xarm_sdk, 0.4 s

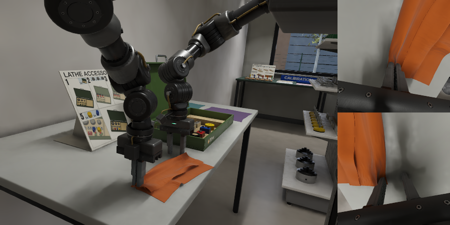R 408 -110 16, -4 0 -100, 100 2 -4, 36. L 400 138 15, 0 0 -100, -100 -2 0, 3. Base. Camera 67 647 348, 44 -87 -23, -88 -46 7
right.set_servo_cartesian([408.2, -109.8, 15.5, -177.7, 0.1, 91.0])
right.set_gripper_position(274)
left.set_servo_cartesian([400.4, 137.6, 14.7, -180.0, -0.2, -88.9])
left.set_gripper_position(24)
base.move(0.0, 0.0, 0.0)

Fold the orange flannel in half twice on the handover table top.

right.set_servo_cartesian([403.3, -109.8, 14.4, -177.8, 0.1, 91.0])
left.set_servo_cartesian([400.8, 138.9, 11.5, -179.9, 0.0, -88.9])
left.set_gripper_position(0)
